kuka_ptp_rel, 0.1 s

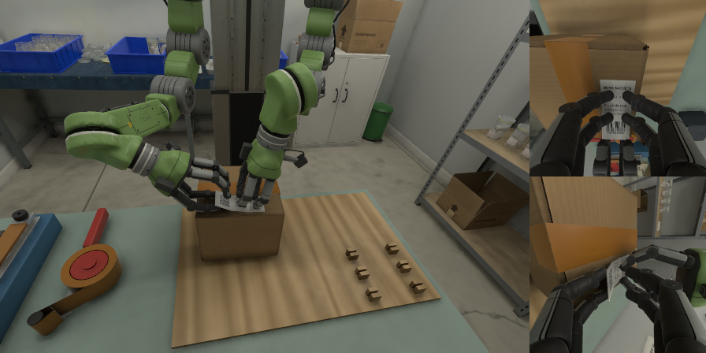R joints 19 -5 49 60 115 -144 -30, 502 -136 984, 5 82 -57, 4 57 82, 24, tips 18 -21 147, 18 19 146, -18 19 146, -18 -20 147. L joints -26 7 50 57 143 136 -23, 508 -75 969, -1 -26 -97, 100 -5 1, 11, tips 19 14 147, 18 -14 146, -18 -14 146, -18 14 146. Torso joints 767. Base. Camera 917 -145 1365, -76 19 -62, 19 98 7

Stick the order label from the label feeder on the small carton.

R: PTP_REL {A1 0.00, A2 0.05, A3 -0.04, A4 -0.04, A5 -0.01, A6 0.01, A7 -0.02}
R: GRIP(25.7)
L: PTP_REL {A1 0.00, A2 0.05, A3 -0.04, A4 -0.04, A5 0.01, A6 -0.02, A7 0.01}
L: GRIP(13.9)
